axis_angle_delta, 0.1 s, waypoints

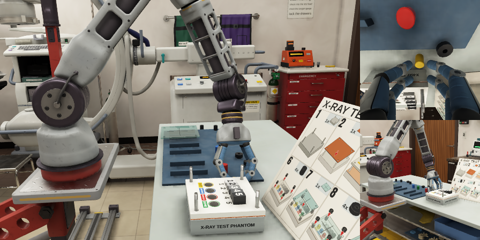R 731 -50 39, -1 -39 -92, 100 -1 0, 29, tips 18 -23 147, 18 22 146, -18 23 147, -18 -23 147. Base. Camera 540 -774 405, 5 96 -26, 100 -6 -3

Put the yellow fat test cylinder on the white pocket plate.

position: 0.0 0.0 -0.4; rotation: 0.08 -0.08 0.99 0.5; gripper: 1.2; thumb: 0.0 1.0 0.0; index: 0.0 -0.8 0.1; middle: 0.0 -0.9 0.0; ring: 0.0 0.8 0.0
base: 0.0 -0.1 0.0
